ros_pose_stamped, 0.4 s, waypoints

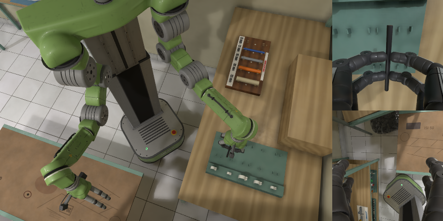R 420 -422 137, 30 -2 -95, -72 -66 -21, 126, tips 18 -74 147, 18 74 147, -18 74 147, -18 -74 147. L 543 222 65, 0 0 -100, -81 -59 0, 3, tips 18 10 130, 18 -9 130, -18 -9 130, -18 9 130. Base. Camera 654 -120 1094, -38 16 -91, 52 85 -7
right_pose: {position: {x: 0.4198, y: -0.4225, z: 0.1365}, orientation: {x: -0.899, y: 0.411, z: -0.142, w: 0.052}}
right_gripper: {position: 0.1261}
right_thumb: {thumb_x: 0.0184, thumb_y: -0.0739, thumb_z: 0.1467}
right_index: {index_x: 0.0184, index_y: 0.0737, index_z: 0.1467}
right_middle: {middle_x: -0.0184, middle_y: 0.0737, middle_z: 0.1467}
right_ring: {ring_x: -0.0184, ring_y: -0.0737, ring_z: 0.1467}
left_pose: {position: {x: 0.5431, y: 0.2218, z: 0.0654}, orientation: {x: -0.892, y: 0.452, z: 0.000, w: 0.001}}
left_gripper: {position: 0.0030}
left_thumb: {thumb_x: 0.0184, thumb_y: 0.0101, thumb_z: 0.1296}
left_index: {index_x: 0.0184, index_y: -0.0089, index_z: 0.1298}
left_middle: {middle_x: -0.0184, middle_y: -0.0094, middle_z: 0.1299}
left_ring: {ring_x: -0.0184, ring_y: 0.0095, ring_z: 0.1298}
base: {forward: 0.0000, left: 0.0000, turn_left: 0.000}

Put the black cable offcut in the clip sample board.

right_pose: {position: {x: 0.4200, y: -0.4216, z: 0.1367}, orientation: {x: -0.899, y: 0.411, z: -0.142, w: 0.052}}
right_thumb: {thumb_x: 0.0184, thumb_y: -0.0738, thumb_z: 0.1467}
right_index: {index_x: 0.0184, index_y: 0.0736, index_z: 0.1467}
right_middle: {middle_x: -0.0184, middle_y: 0.0736, middle_z: 0.1467}
right_ring: {ring_x: -0.0184, ring_y: -0.0736, ring_z: 0.1467}
left_pose: {position: {x: 0.5271, y: 0.3740, z: 0.0812}, orientation: {x: -0.958, y: 0.287, z: 0.002, w: 0.000}}
left_gripper: {position: 0.0000}
left_thumb: {thumb_x: 0.0184, thumb_y: 0.0080, thumb_z: 0.1281}
left_index: {index_x: 0.0184, index_y: -0.0048, index_z: 0.1273}
left_middle: {middle_x: -0.0184, middle_y: -0.0050, middle_z: 0.1272}
left_ring: {ring_x: -0.0184, ring_y: 0.0049, ring_z: 0.1272}
base: {forward: 0.0001, left: 0.0001, turn_left: 0.000}
